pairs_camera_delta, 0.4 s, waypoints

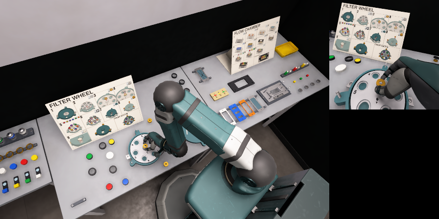R -100 192 1060, -57 54 62, -33 -84 42, 11, tips 16 28 124, 16 63 125, 7 44 66. Base. Camera 1943, 9 -47 -88

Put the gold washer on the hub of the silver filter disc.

position x=-3 y=+7 z=+16 rotation rx=+0.1 ry=+0.1 rz=+0.0 grip=-11 thumb thumb_x=+0 thumb_y=+3 thumb_z=-1 index index_x=+0 index_y=-3 index_z=-1 middle middle_x=+0 middle_y=+0 middle_z=+0 | base forward=+0 left=+0 turn_left=+0.0
